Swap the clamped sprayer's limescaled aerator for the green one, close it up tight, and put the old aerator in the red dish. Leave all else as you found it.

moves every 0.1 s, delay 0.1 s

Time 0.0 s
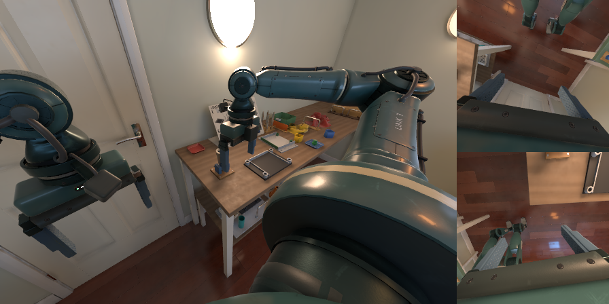C533 R508569342500600501569500573110e582518328 L447565289499600500431500427110e397518234 E453534

hold
B501499499
B502497496
B504493492
B506489488
B508486484
B509483480
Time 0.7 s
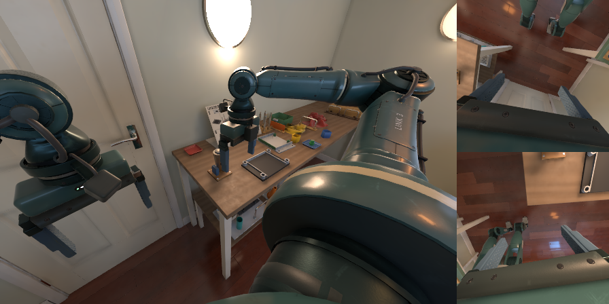C533 R508569342500600501569500573110e582518328 L447565289499600500431500427110e397518234 E453534

B511480476
B513476473
B514473469
B515471466
B517469464
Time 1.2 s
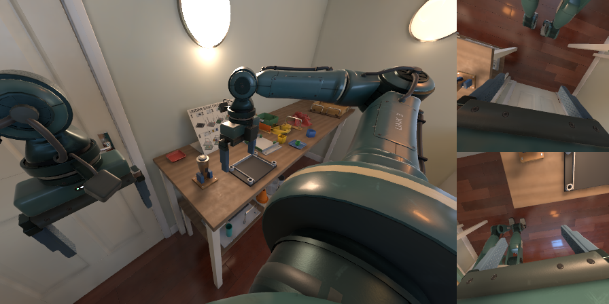C533 R508569342500600501569500573110e582518328 L447565289499600500431500427110e398518234 E453534

B518467462
B519465460
B519463458
B520462456
B521461455
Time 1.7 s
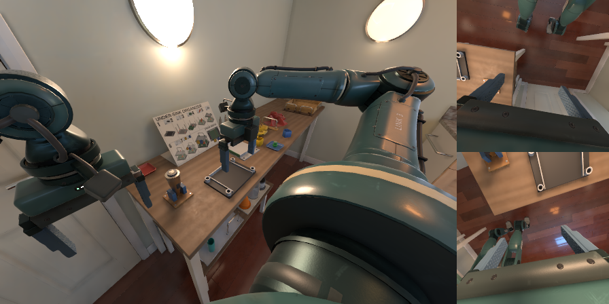C533 R508569342500600501569500573110e582518328 L447565289499600500431500427110e398518234 E453534

B521461454
B521460454
B521460454
B521460454
B520461455
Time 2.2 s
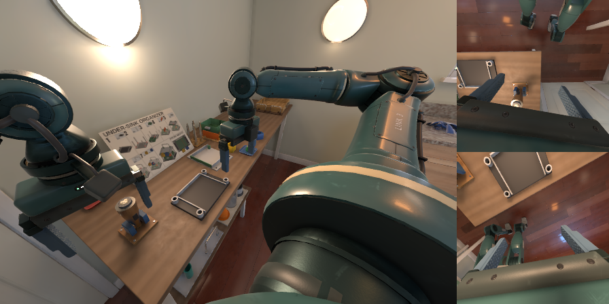C533 R508569342500600501569500573110e582518328 L447565289499600500431500427110e397518234 E453534

B520462456
B519463458
B518465460
B518467462
B517469464
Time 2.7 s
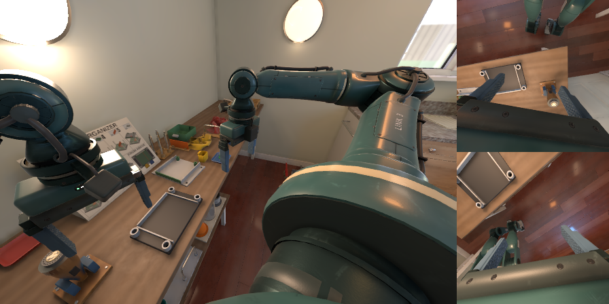C533 R508569342500600500569500573110e582518328 L447565289499600500431499427110e397518234 E453534

B516471466
B514474469
B512477473
B511480477
B510483480
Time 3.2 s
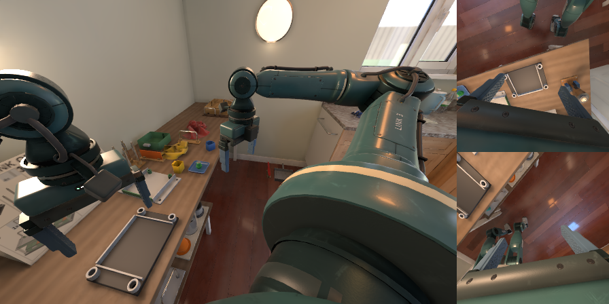C533 R508569342499600500569500573110e582518328 L447565289499600500431499427110e397518233 E453534

B508486484
B506489488
B504493492
B502497495
hold
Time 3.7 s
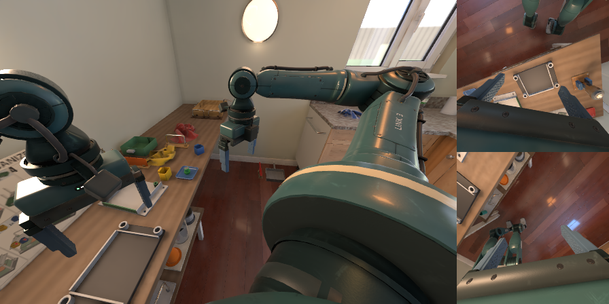C533 R508569342499600500569500573110e582518328 L447565289499600500431499427110e397518234 E453534

hold
hold
hold
hold
E508501
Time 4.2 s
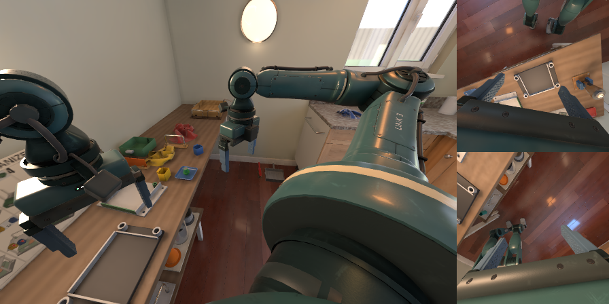C533 R508569342500600501569500573110e582518328 L447565289499600500431500427110e397518234 E453534

E527504
E556509
E587514
E616518
E639522
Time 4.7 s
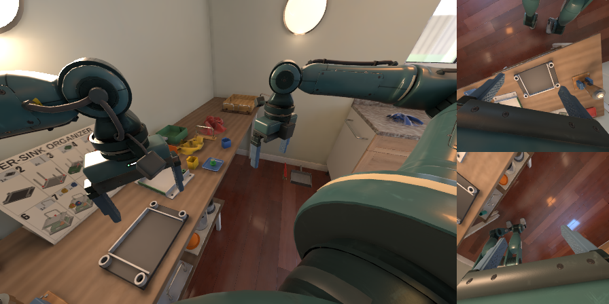C536 R537568336500600501585500553110e605517304 L464564301499600500415500447110e402517259 E468536

E653524
E659525
E655524
E642522
E620519
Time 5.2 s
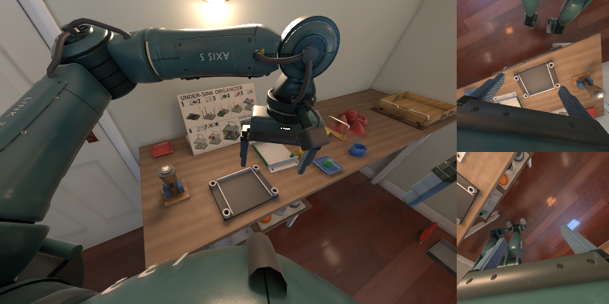C543 R604565275500600501597500474110e628514204 L529561304500600501403500526110e457514321 E515543

E591515
E558509
hold
hold
hold
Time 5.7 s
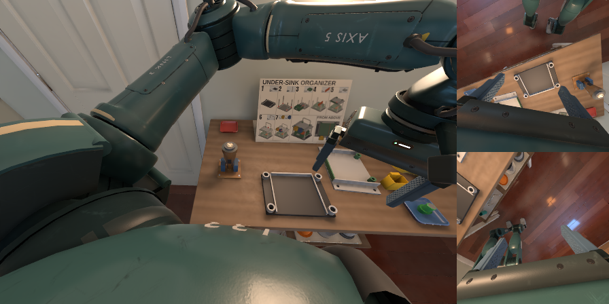C547 R614564231501600500579500438110e608513156 L556560287500600501421500561110e496513331 E538547

hold
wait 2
L491502510500502500470
L481505522500504500500
L471507534500505500500
L465508542500507500500
